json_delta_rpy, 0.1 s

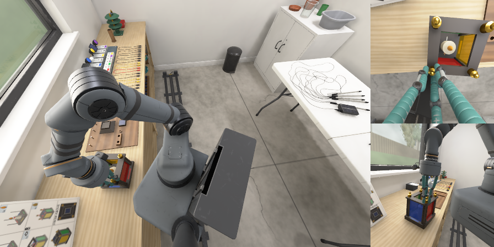R 314 155 176, -1 1 -100, 95 -31 -1, 20. Base. Camera -31 107 838, 23 -48 -85, -90 -43 0

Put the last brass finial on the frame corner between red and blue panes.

{"arm": {"rotation": {"roll": 0.0, "pitch": 0.3, "yaw": 0.0}, "grip": 0.24}}
